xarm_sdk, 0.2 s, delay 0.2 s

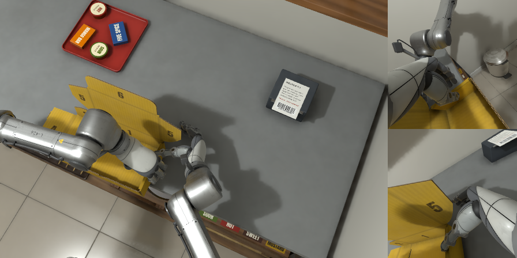R 691 -182 72, 9 88 -47, 93 -25 -29, 104, tips 9 -11 133, 25 112 135, 6 113 135, -11 113 131. L 566 -167 91, 5 -1 -100, 4 100 0, 22, tips 15 -31 134, 25 -70 135, 6 -69 135, -11 -70 131. Base. Camera 327 -431 1253, 33 16 -93, 42 -91 -1
right.set_servo_cartesian([691.1, -182.1, 72.3, -148.7, -56.7, 48.1])
right.set_gripper_position(850)
right.move_thumb(8.6, -11.5, 132.5)
right.move_index(25.0, 111.5, 135.2)
right.move_middle(6.5, 112.6, 135.3)
right.move_ring(-11.3, 113.1, 131.2)
left.set_servo_cartesian([565.6, -166.7, 91.0, -179.8, 3.0, 177.8])
left.set_gripper_position(181)
left.move_thumb(15.4, -31.1, 134.0)
left.move_index(25.0, -69.6, 135.3)
left.move_middle(6.3, -69.1, 135.3)
left.move_ring(-11.1, -69.9, 131.2)
base.move(0.0, 0.0, 0.0)

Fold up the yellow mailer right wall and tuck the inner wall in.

right.set_servo_cartesian([691.5, -182.8, 66.7, -152.4, -57.1, 51.3])
right.set_gripper_position(749)
right.move_thumb(9.5, -0.6, 135.5)
right.move_index(25.0, 113.3, 134.7)
right.move_middle(6.5, 112.3, 135.4)
right.move_ring(-11.3, 112.7, 131.2)
left.set_servo_cartesian([572.1, -148.5, 85.6, -180.0, -0.2, 181.0])
left.set_gripper_position(182)
left.move_thumb(15.6, -31.1, 134.1)
left.move_middle(6.3, -69.3, 135.4)
left.move_ring(-11.1, -70.1, 131.2)
